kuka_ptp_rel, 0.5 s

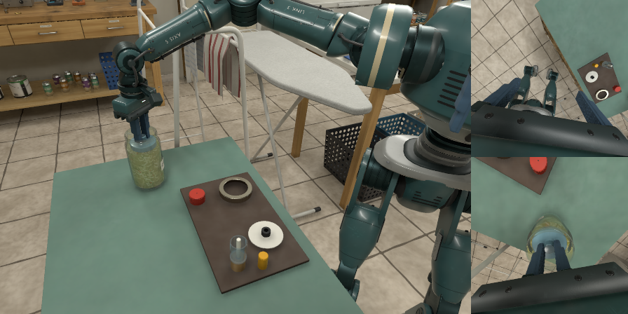R joints 18 105 -52 64 -61 68 -128, 242 -736 156, 0 -2 -100, 100 -5 0, 19. L joints 122 8 -86 90 -58 97 -94, 350 -44 402, 0 0 -100, 0 -100 0, 110. Torso joints 411. Base. Camera 794 -226 598, -75 -32 -58, -40 92 1

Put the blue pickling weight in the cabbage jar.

R: PTP_REL {A1 0.04, A2 0.10, A3 -0.16, A4 0.17, A5 0.09, A6 -0.09, A7 0.03}
R: GRIP(29.2)
